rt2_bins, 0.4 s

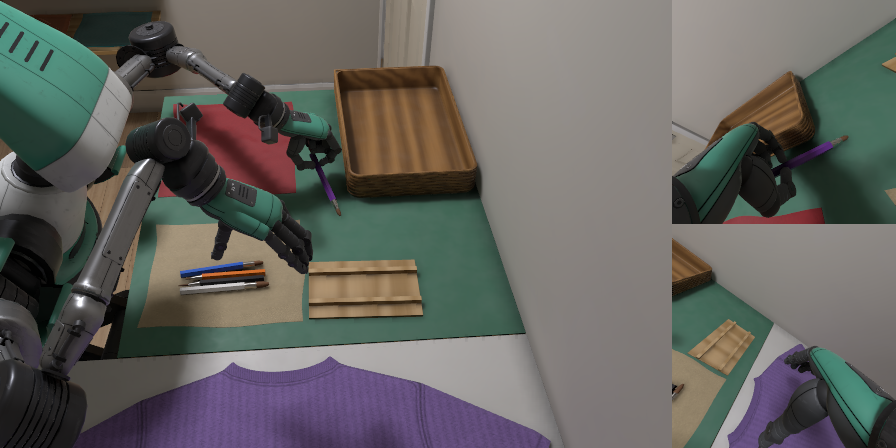R 473 -153 234, 0 0 -100, 100 0 0, 96, tips 15 -12 123, 21 106 124, 4 106 125, -13 107 122, -28 104 102. L 535 280 45, 13 4 -99, -94 -30 -14, 2, tips 18 -34 107, 19 -56 108, 7 -45 62, -11 -43 56, -22 -42 51. Base. Camera 589 -859 937, -1 74 -68, 100 2 0

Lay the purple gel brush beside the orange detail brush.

0 128 128 128 128 128 128 0 128 128 128 128 128 128 128 128 128 128 128 128 128 128 128 120 111 149 126 133 105 254 128 128 128 128 128 128 128 128 128 128 128 128 128 128 128 128 128 128
